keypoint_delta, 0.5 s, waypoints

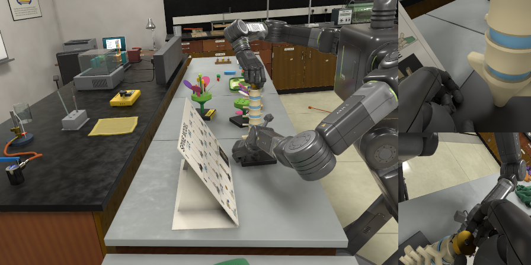R 185 346 1166, 0 100 0, 41 0 -91, 19, tips 17 23 107, 17 70 108, 7 44 74, -10 40 66, -22 39 59. L 156 620 1124, 29 87 41, 82 0 -58, 15, tips 17 -26 106, 17 -68 107, 6 -43 74, -10 -40 66, -21 -39 59. Base. Camera 638, -3 40 91, 100 7 0

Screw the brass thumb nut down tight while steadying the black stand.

R499500501518500486483501515t500506498i501492497m500500497r500500498l501500498 L500503499503500498496500503t498499500i499499501m500500500l500500499 B500500500
